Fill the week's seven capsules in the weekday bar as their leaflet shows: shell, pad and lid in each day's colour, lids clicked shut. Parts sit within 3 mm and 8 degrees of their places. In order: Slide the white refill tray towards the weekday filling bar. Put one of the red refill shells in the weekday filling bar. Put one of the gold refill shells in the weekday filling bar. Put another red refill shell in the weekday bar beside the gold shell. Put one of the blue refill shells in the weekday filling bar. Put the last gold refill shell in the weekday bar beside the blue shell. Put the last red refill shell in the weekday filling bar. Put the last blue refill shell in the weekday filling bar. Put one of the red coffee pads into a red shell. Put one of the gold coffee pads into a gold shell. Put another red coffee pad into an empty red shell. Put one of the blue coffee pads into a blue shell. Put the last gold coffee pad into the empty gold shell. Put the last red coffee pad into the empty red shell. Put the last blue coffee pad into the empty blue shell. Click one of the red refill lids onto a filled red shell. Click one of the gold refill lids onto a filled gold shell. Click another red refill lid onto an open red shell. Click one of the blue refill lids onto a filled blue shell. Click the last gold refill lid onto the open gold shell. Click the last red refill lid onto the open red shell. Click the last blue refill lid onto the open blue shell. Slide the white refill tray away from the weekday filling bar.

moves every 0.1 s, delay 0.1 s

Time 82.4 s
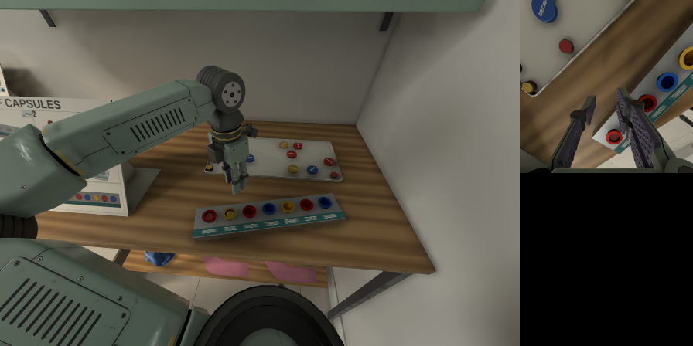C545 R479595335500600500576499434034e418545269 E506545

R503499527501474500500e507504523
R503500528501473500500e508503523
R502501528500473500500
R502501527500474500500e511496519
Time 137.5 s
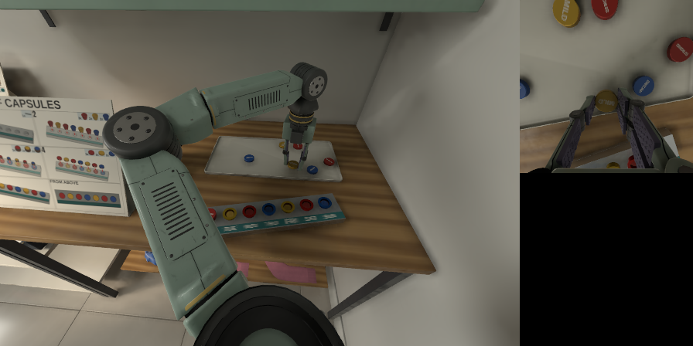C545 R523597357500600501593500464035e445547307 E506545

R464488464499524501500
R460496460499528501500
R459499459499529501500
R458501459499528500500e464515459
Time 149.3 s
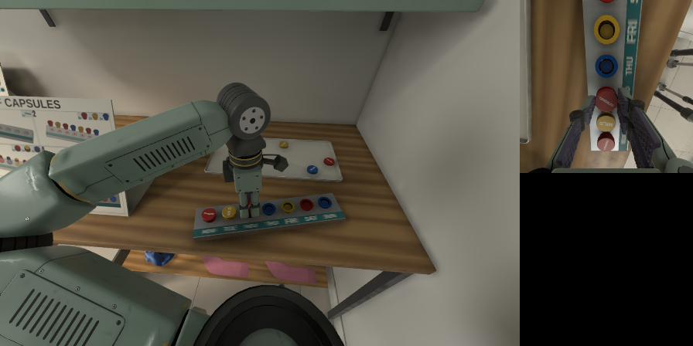C545 R489598314500600500512500401035e414555268 E506545

R499507500
R500506500
R500506500
R500509500
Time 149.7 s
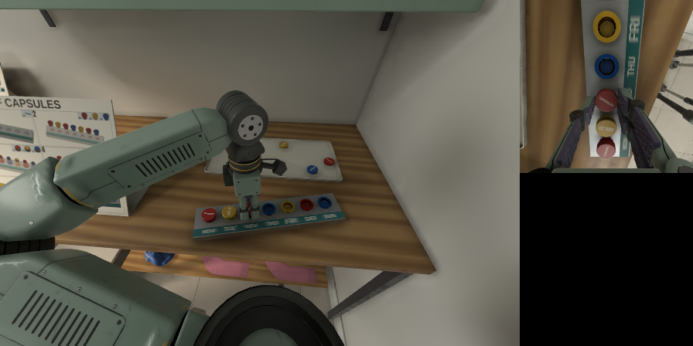C545 R489600315500600501512501401035e414557268 E506545

R500512500
R500513500
R500515500
hold
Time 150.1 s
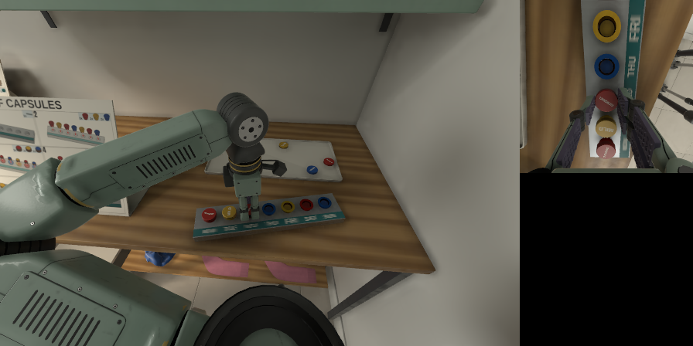C545 R489601315501600501512501401035e413557268 E506545

hold
R500509500
R500505500
R500501500
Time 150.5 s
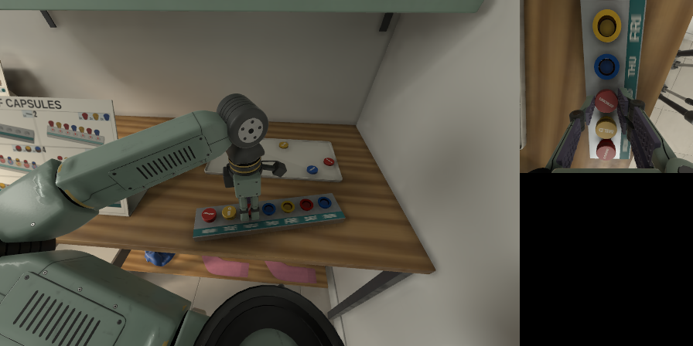C545 R489601315501600501512501401035e413557268 E506545

R500498500
R500497500
R500496500
hold
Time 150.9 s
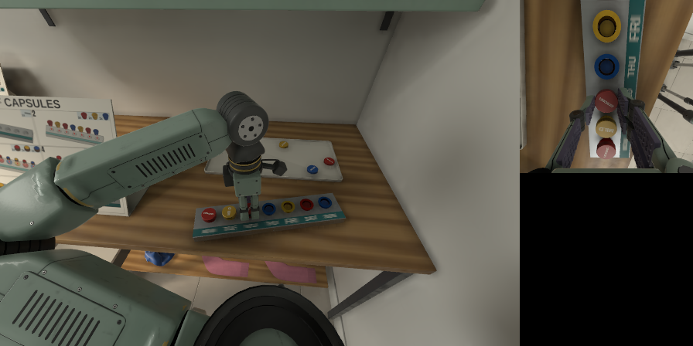C545 R489600314500600500512500401035e414556267 E506545

hold
hold
R500501500
R500503500500500500512
hold
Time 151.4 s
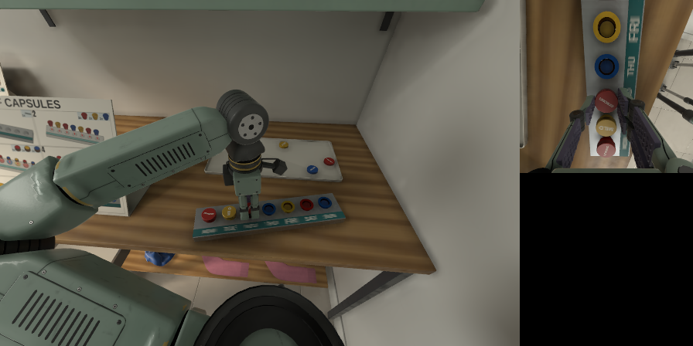C545 R489600314500600500512500401035e414557267 E506545

hold
hold
R500499500
R500493501
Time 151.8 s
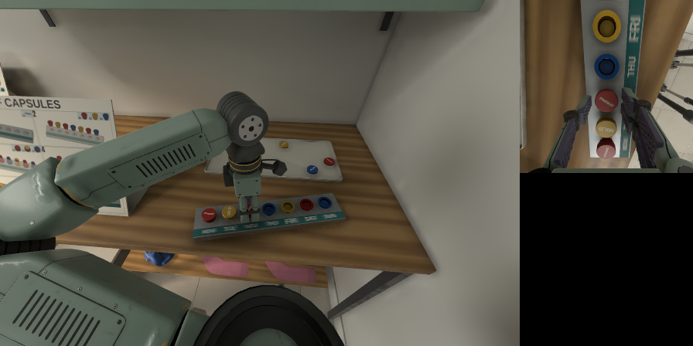C545 R489600314500600500512500401047e414557267 E506545

R500487504
R500484515
R499485528
R499491541
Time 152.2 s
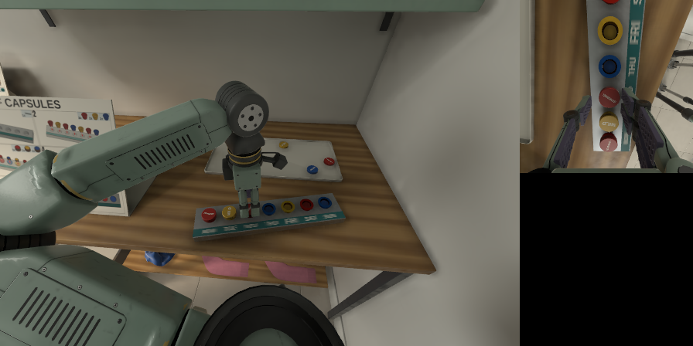C545 R489595319501600500512500401047e416554271 E506545

R499496549
R499499552
R498500553
R498500553
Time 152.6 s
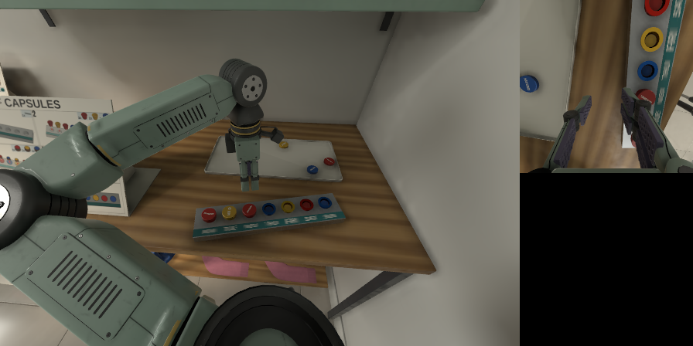C545 R489593339501600499512499401047e422553285 E506545

R499501552
R499502552
R498505551
R499509545
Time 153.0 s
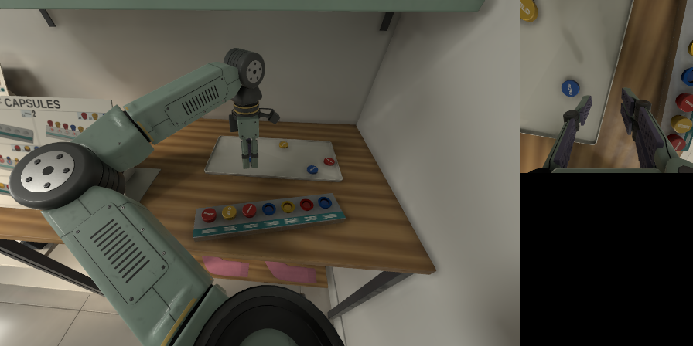C545 R489593361501600499512499401047e431553297 E506545

R499512536
R499513523
R500512512
R500508505
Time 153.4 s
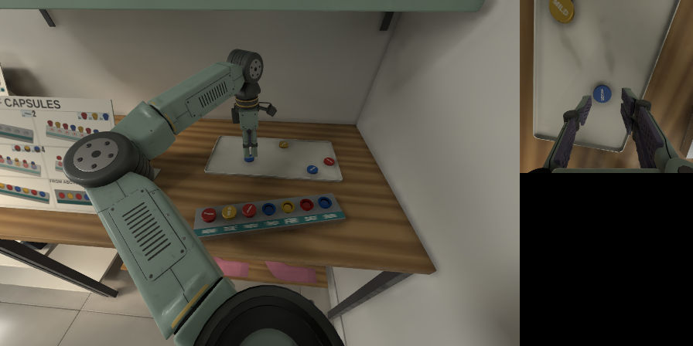C545 R489598374501600499512499401047e436556303 E506545

hold
hold
hold
R499505499
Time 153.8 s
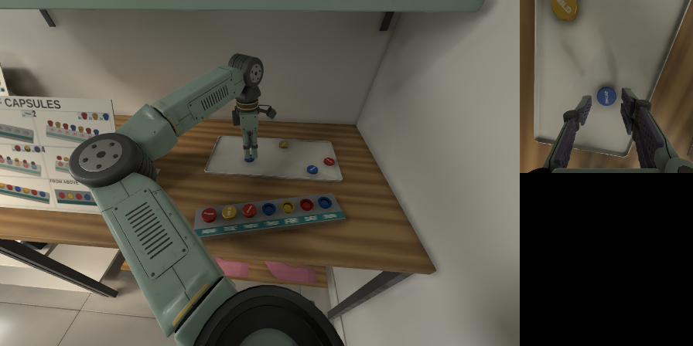C545 R489600375500600500512500401047e436556303 E506545

R498510499
R498513499
R499512500
R499510500
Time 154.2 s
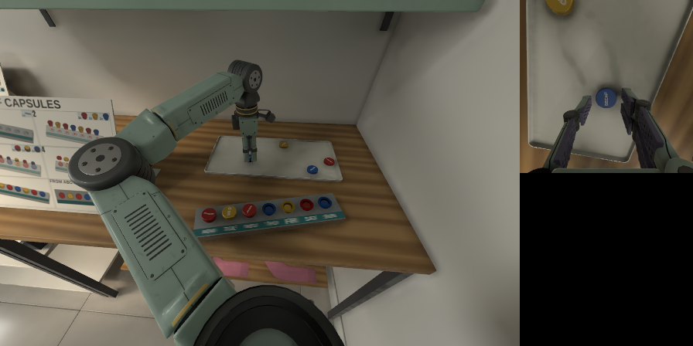C545 R488604374500600500512500401047e434559303 E506545

R499507500
R500504500
R501502500
hold
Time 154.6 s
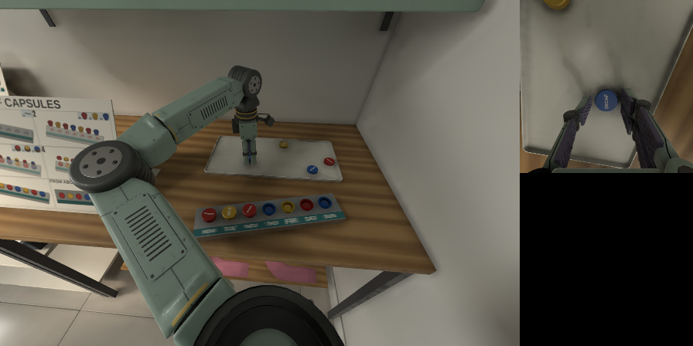C545 R488606374500600500512500401047e434560303 E506545

R500501500
R500500500500500500460
R500500500500500500460
R500500500500500500460
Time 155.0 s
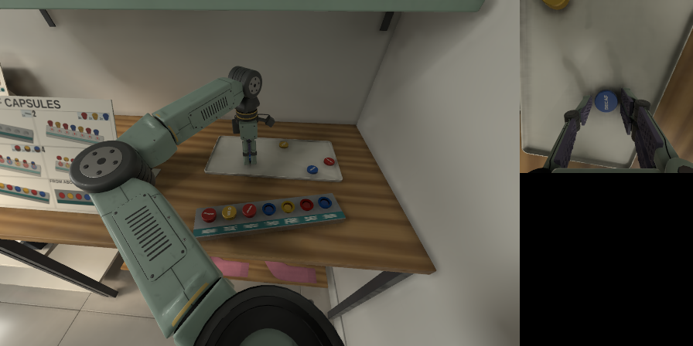C545 R488606374500600500512500401039e434560303 E506545

R500500500500500500461
hold
hold
hold
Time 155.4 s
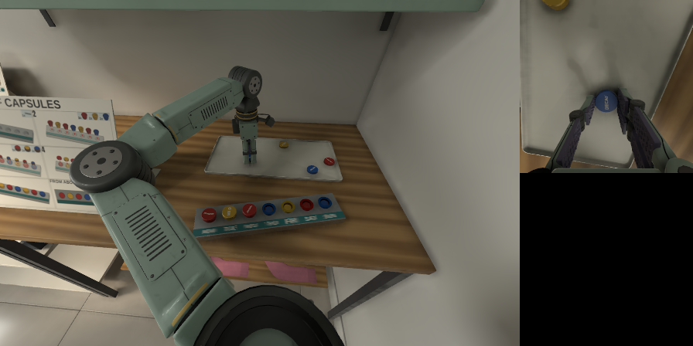C545 R488606374500600500512500401035e434560303 E506545

hold
R500492500
R500482498
R503472490
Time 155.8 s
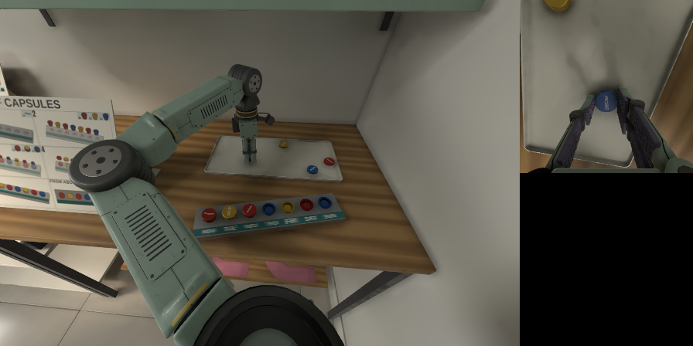C545 R488603374501600500512500401035e434558303 E506545

R505468479
R509474467
R511484457
R513493451
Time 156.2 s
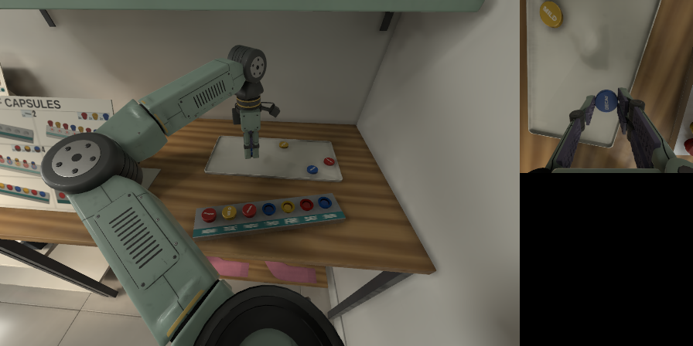C545 R491592361500600501512501401035e431552296 E506545

R514498448
R513500449
R513501449
R514501448
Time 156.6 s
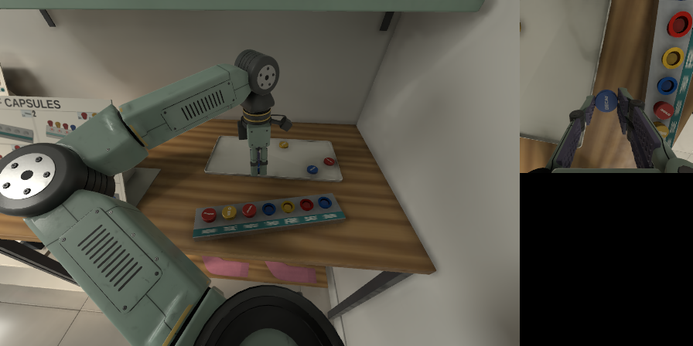C545 R496592340500600501512501401035e425550287 E506545

R514501449
R512502455
R510504462
R507505473
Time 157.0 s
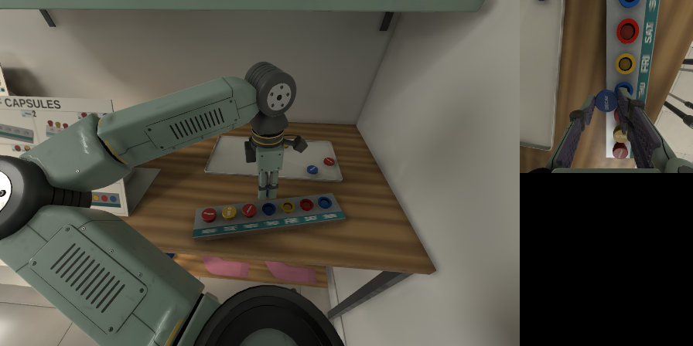C545 R501593320500600501512501401035e422549280 E506545

R505505483
hold
R501501498
R500500500
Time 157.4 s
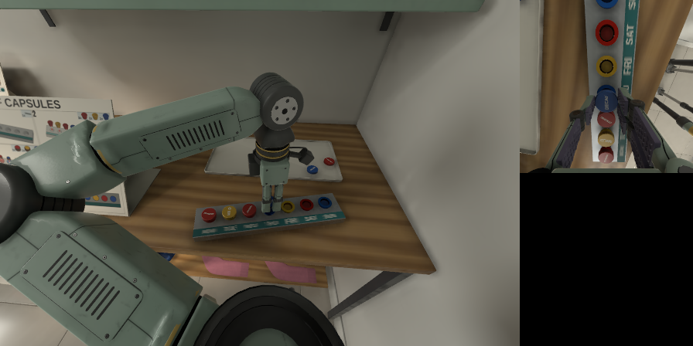C545 R502594316500600500512500401035e421549279 E506545

hold
R500501500
R500505500
R500510500
R500512500
